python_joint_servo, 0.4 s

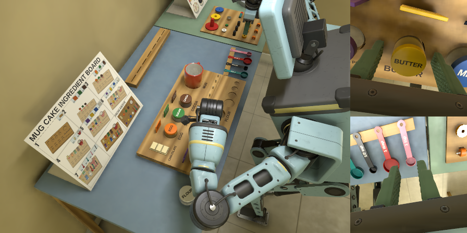R joints 121 79 -60 127 -73 112 -132, 368 -371 144, 1 0 -100, 6 -100 0, 26. L joints 120 58 -78 137 96 -98 78, 365 227 47, -1 0 -100, -2 -100 0, 70. Torso joints 323. Base. Camera 277 747 941, 22 -54 -81, -93 -37 -1
right.servo_j([2.103, 1.372, -1.046, 2.216, -1.278, 1.957, -2.302])
right.gripper.move(0.026)
left.servo_j([2.087, 1.015, -1.361, 2.386, 1.681, -1.709, 1.361])
left.gripper.move(0.070)
torso.move(0.323)
base.move(0.000, 0.000, 0.000)

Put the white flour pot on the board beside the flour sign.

right.servo_j([2.104, 1.370, -1.045, 2.218, -1.277, 1.958, -2.298])
left.servo_j([2.164, 1.068, -1.271, 2.353, 1.816, -1.792, 1.213])
